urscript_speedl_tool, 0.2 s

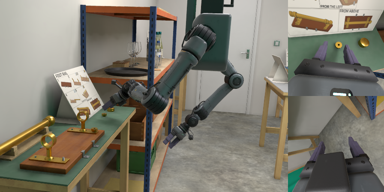R 175 709 1869, -68 72 -13, 46 55 70, 79. L -192 447 1753, -69 63 37, 47 0 88, 53. Base. Camera 1367, 1 21 98, 100 -3 0

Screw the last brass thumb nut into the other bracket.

speedl(in_tool([0.000, 0.000, 0.000, 0.00, 0.00, 0.00]), a=5) # right
rq_move(41) # right
speedl(in_tool([0.015, 0.066, 0.029, -0.02, -0.05, 0.02]), a=5) # left
rq_move(112) # left
set_base([0.000, 0.000, 0.00])
